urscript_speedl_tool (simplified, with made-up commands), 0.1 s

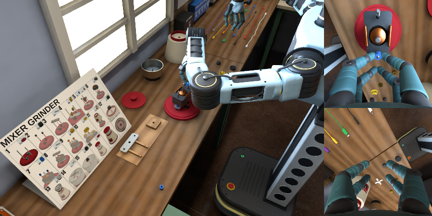R 382 614 1255, 0 100 0, 44 0 -90, 36, tips 19 -26 131, 19 26 131, -19 26 131, -19 -26 131. L 127 688 865, 0 100 0, -77 0 64, 8, tips 18 12 130, 19 -12 131, -19 -7 130, -19 4 130. Base. Camera 815, 0 70 71, 100 0 0

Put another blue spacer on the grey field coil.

right: speedl(in_tool([0.000, 0.000, 0.000, 0.00, 0.00, 0.00]), a=5)
right: rq_move(173)
right: set_thumb([0.000, 0.000, 0.000])
right: set_index([0.000, 0.000, 0.000])
right: set_middle([0.000, 0.000, 0.000])
right: set_ring([0.000, 0.000, 0.000])
left: speedl(in_tool([-0.002, 0.002, 0.016, 0.00, 0.00, 0.00]), a=5)
left: rq_move(255)
left: set_thumb([0.000, 0.000, 0.000])
left: set_index([0.000, 0.000, 0.000])
left: set_middle([0.000, 0.000, 0.000])
left: set_ring([0.000, 0.000, 0.000])
set_base([0.000, 0.000, 0.00])
